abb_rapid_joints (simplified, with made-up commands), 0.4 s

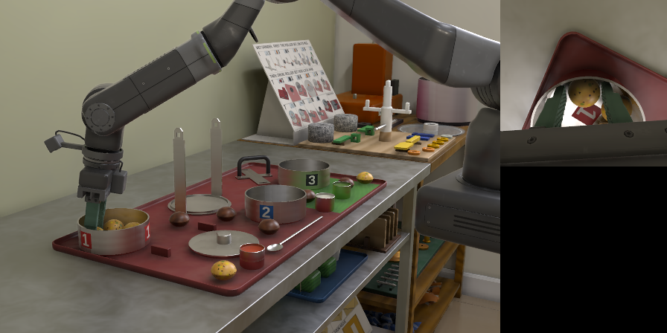R joints -46 73 46 -1 51 5, 613 476 33, 13 11 -99, 66 -75 0, 43. Torso joints 482. Base. Camera -274 1073 406, 63 -73 -24, -76 -65 0
MoveAbsJ [-46.1,73.1,46.4,-1.1,50.5,5.3], v10, fine, tool0;
g_MoveTo 42.7;
Set_torso [482.0];
Set_base [0.0,0.0,0.0];

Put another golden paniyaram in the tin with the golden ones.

MoveAbsJ [-46.5,68.0,49.4,-0.9,52.6,4.1], v150, fine, tool0;
g_MoveTo 56.7;
Set_base [-0.1,0.1,0.0];
